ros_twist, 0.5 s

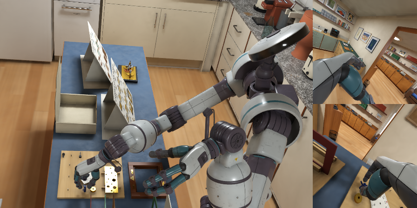R 727 245 50, 6 1 -100, 97 25 6, 8, tips 22 38 153, 23 78 155, 9 54 93. L 470 635 610, 90 3 -44, -2 -99 -11, 119, tips 21 14 152, 30 -130 154, 6 -130 154. Base. Camera 520 1418 1396, -3 -81 -58, -99 -7 15

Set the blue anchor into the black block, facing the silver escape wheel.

right_twist: {linear: {x: 0.000, y: 0.000, z: 0.000}, angular: {x: 0.00, y: 0.00, z: 0.00}}
right_gripper: {position: 0.000}
right_thumb: {thumb_x: 0.000, thumb_y: 0.010, thumb_z: 0.000}
right_index: {index_x: 0.003, index_y: -0.014, index_z: 0.000}
right_middle: {middle_x: 0.000, middle_y: 0.000, middle_z: 0.000}
left_twist: {linear: {x: 0.000, y: 0.000, z: 0.000}, angular: {x: 0.00, y: 0.00, z: 0.00}}
left_gripper: {position: 0.119}
left_thumb: {thumb_x: 0.000, thumb_y: 0.000, thumb_z: 0.000}
left_index: {index_x: 0.000, index_y: 0.000, index_z: 0.000}
left_middle: {middle_x: 0.000, middle_y: 0.000, middle_z: 0.000}
cmd_vel: {linear: {x: 0.000, y: 0.000}, angular: {z: 0.000}}
